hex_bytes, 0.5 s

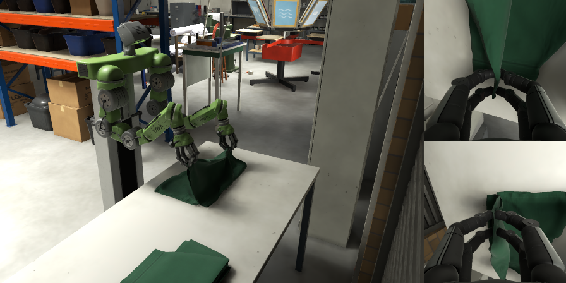R -96 742 1421, 29 94 -16, -82 33 47, 0, tips 19 -9 144, 18 6 142, -18 8 143, -18 -8 144. L 108 835 1774, 24 96 -14, -83 27 48, 0, tips 19 9 144, 18 -6 143, -18 -8 143, -18 7 143. Base. Camera 1702, 0 41 91, 100 -1 0

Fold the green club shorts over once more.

80288F80F8547FA802FFF80080080080080080080080080080080080080181C7F98568077FEFFF800800800800800800800800800800800800800800800
